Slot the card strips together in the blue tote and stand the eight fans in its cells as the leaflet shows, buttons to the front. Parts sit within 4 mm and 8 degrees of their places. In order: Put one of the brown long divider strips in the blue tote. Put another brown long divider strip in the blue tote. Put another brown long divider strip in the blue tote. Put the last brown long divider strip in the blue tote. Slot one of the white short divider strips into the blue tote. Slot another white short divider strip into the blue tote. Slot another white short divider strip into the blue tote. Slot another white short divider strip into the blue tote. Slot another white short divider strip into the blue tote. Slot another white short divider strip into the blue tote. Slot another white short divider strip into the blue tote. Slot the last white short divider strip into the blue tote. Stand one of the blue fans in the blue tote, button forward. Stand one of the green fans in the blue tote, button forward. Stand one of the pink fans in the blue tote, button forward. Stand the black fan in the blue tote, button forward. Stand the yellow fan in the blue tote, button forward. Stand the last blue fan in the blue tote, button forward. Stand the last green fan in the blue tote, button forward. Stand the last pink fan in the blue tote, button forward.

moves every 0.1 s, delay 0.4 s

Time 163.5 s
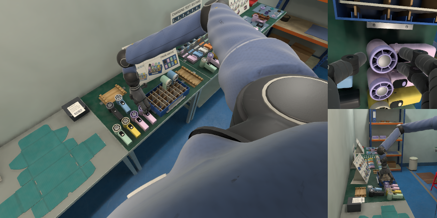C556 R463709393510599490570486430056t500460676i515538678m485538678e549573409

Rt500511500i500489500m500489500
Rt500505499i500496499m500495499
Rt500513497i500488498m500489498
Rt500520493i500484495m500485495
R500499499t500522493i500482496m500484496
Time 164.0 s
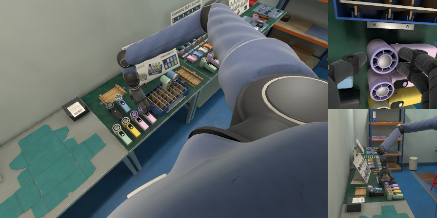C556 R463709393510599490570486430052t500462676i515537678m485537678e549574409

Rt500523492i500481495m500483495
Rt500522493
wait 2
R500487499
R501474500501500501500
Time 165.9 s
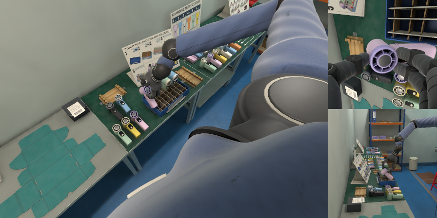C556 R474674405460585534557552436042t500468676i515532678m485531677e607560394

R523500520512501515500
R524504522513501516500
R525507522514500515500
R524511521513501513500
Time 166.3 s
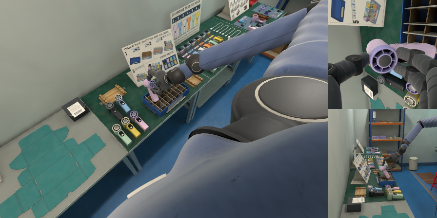C556 R482671413445569548543572446042t500468676i515532678m485531677e627560381

R520513517511501511500e491515506
R512509509
R504502502503500503500
R500499498
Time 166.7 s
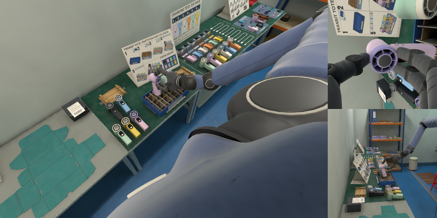C556 R491672423434547559526587459042t500468676i515532678m485531677e634561375

hold
R499500499
R499505499500501500500
R498508499500502500500
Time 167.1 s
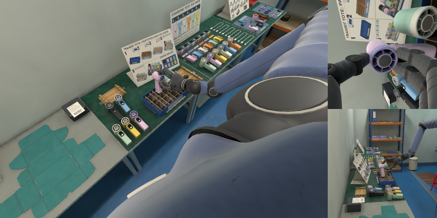C556 R495675426431538562519592465042t500468676i515533678m485531677e632564376

R498507500
R498504501
R499502501501500500500
R500502499503500500500
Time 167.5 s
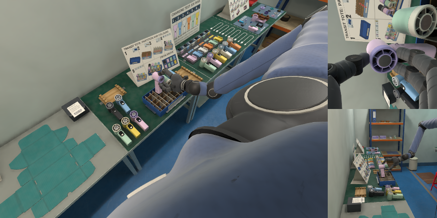C556 R495677427432538563518592465042t500468676i515533678m485531677e631565377

R500505493506500500500
R500509488509500500500
R500516485511501500500
R500521485511501500500
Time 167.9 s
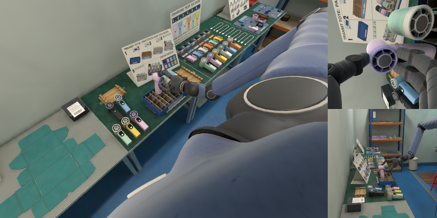C556 R495679428432537563518592465042t500468676i515533678m485531677e629568378

R499522490
R499519495503500501500
R500515498e487514504
R501511498
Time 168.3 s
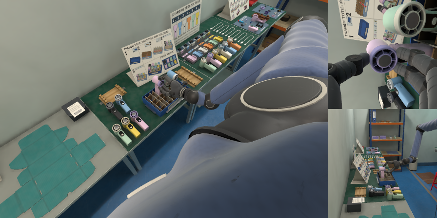C556 R495685424432529568519595477042t500468676i515533678m485531677e623575381

R499504499
hold
hold
R500498499
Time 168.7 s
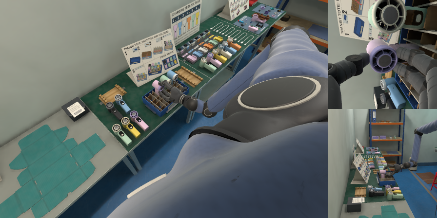C556 R495693422432526569518597481042t500468676i515533678m485531677e617585383

hold
hold
hold
hold
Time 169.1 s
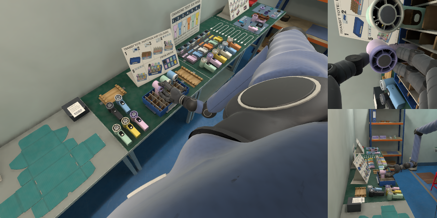C556 R495694422432526569518597481042t500467676i515532678m485531677e616586383

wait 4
Rt500515496i500488497m500490498
Rt500504499i500497499m500497499
Rt500499500i500501500m500501500
Rt500498500i500502500m500502500
Rt500497500i500503500m500503500
Rt500496500i500504500m500504500
hold
Rm500503500
Rt500498500m500502500
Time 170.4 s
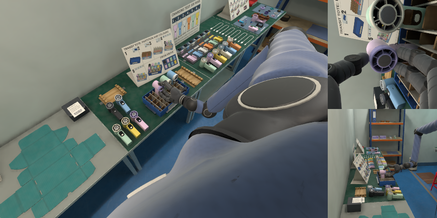C556 R495693422432526569518597481046t500465676i515534678m485533678e616585383

Rm500502500
R501498497
R505498494
R507497489500500499500
R505494482498500497500
R496491477494500494500
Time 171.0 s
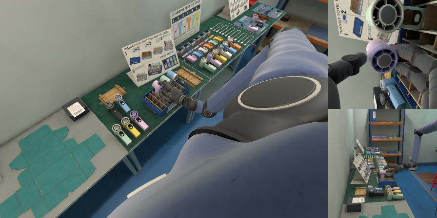C556 R495693422432526569518597481054t500461676i515538678m485537678e616585383

R477491475490500491500
R462492477488500488500
R457494482487499487500e490485511
R460495488488499488500e488483513
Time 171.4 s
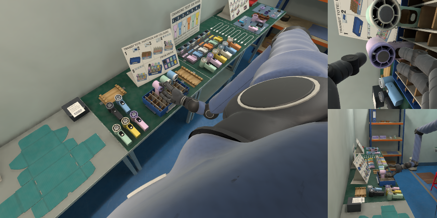C556 R497693418433528569520596480055t500461676i515538678m485538678e618584382

R464496491488499488500
R467496492488500489500
R471496493489500489500
R472496493489499490500
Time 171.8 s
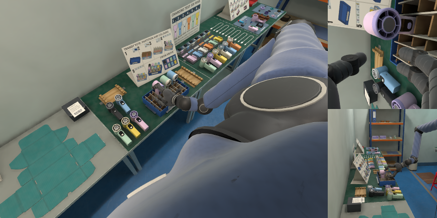C556 R484691410439548563533588466055t500460676i515538678m485538678e617579385

R473497495489499490500e466485521
R471498495489500489500e454483527
R470497497489500488500e444481529
R469497496488500488500e440485526
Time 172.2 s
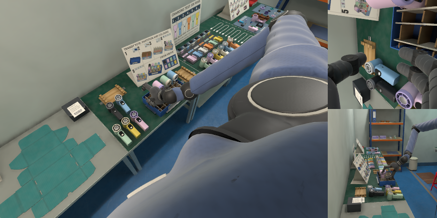C556 R471691406447566554546575453055t500460676i515538678m485538678e610575390

R469498496488500488500e438487523
R466499495487500486500
R460499496485500484500
R455500495484501483500
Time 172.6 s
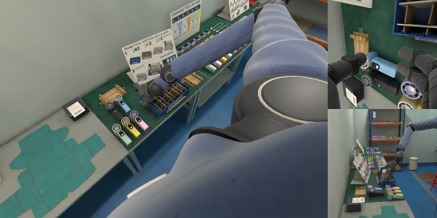C556 R459690404456579543556561444055t500460676i515538678m485538678e592569400

R451501494484501483500
R450502494484500483500e409495504
R449502494485500483500
R449504494486500485500
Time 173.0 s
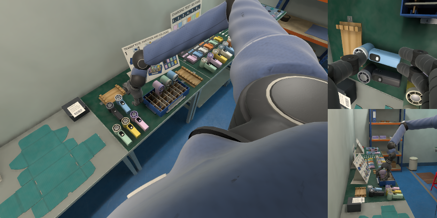C556 R446691402471592528565540436055t500460676i515538678m485538678e565565408

R451507494487501486500
R460509495490501489500
R470509495493500493500e444504485
R485506497e468499491
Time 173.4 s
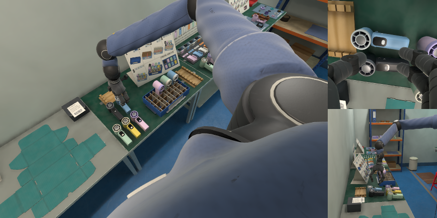C556 R427693400493600507571509430055t500460676i515538678m485538678e530562410

R495500499499500499500
R501499499500500500500
hold
hold
